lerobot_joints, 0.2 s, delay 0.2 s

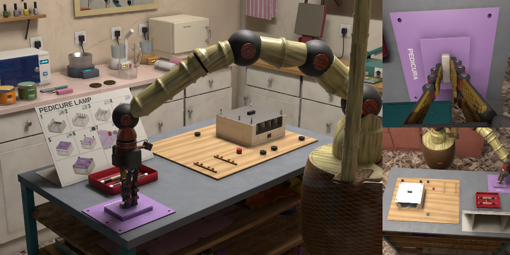R joints -48 48 22 55 0 55 -34, 539 570 44, 0 0 -100, -99 14 0, 15. Torso joints 264. Base. Camera -692 1731 844, 61 -73 -31, -77 -64 0
{"j1.pos": -48.2, "j2.pos": 47.8, "j3.pos": 21.5, "j4.pos": 55.0, "j5.pos": 0.0, "j6.pos": 55.0, "j7.pos": -33.8, "grip.pos": 12, "t1.pos": 264.1, "forward.pos": 0.0, "left.pos": 0.0, "turn_left.pos": 0.0}

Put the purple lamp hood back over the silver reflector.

{"j1.pos": -48.2, "j2.pos": 46.6, "j3.pos": 21.3, "j4.pos": 55.6, "j5.pos": 0.0, "j6.pos": 55.8, "j7.pos": -33.9, "grip.pos": 0, "t1.pos": 264.2, "forward.pos": 0.0, "left.pos": 0.0, "turn_left.pos": 0.0}
